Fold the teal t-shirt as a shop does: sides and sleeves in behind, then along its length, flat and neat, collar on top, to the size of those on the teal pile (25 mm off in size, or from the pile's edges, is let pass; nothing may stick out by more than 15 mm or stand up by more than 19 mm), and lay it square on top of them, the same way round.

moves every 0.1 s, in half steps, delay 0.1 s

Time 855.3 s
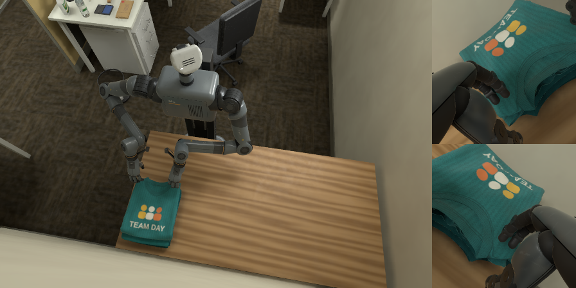C566 R389858362508600506494506400054t517512623i527581625m506582624r484582621e346800464 L439859354495600508528494596054t517489624i527418625m506418624r484418621e535828393

R485450465494494504500i500501500 L504450463494504498500
R482452460494494504500 L507452456494506498500
R481454459495494502500 L508454454494508498500
R482456460495494502500 L508456454494506498500
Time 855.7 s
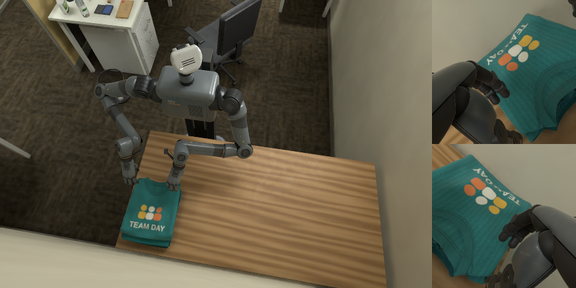C566 R385848354505600502498502400054t517512623i527582624m506582624r484582621e343796460 L440848346496600504532498595054t517489624i527418625m506418625r484418621e535825387

R481456459495494502500 L506458453494506498500
R482460460497494503500 L506462453494506500500
R481462459497494503500 L506464453496506501500
R479464457497494503500 L507464450496506499500
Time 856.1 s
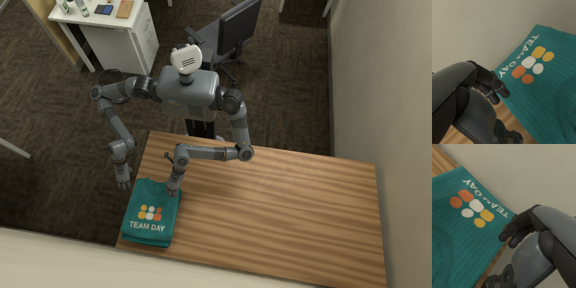C566 R381839345502600499503499400054t517512623i527582624m506582624r484582621e340793453 L441839335497600500536501593054t517489624i527418625m506418625r484418621e534821381

R480466455497494501500 L508466448496506499500
R479470457497494501500 L507470450496506499500
R481476464497496501500 L505476457
R487482472497496501500 L503482467498504499500
